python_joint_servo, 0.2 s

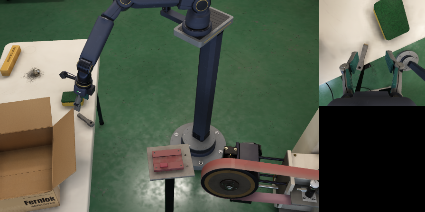R joints 35 77 43 65 -70 56 92, 656 -187 815, 8 -23 -97, -94 -35 0, 63. Camera 1256 800 1960, -51 -46 -73, -66 75 -1
arm.servo_j([0.619, 1.338, 0.754, 1.141, -1.218, 0.978, 1.600])
arm.gripper.move(0.063)

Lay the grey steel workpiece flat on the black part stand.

arm.servo_j([0.584, 1.380, 0.787, 1.019, -1.119, 1.052, 1.633])
arm.gripper.move(0.059)
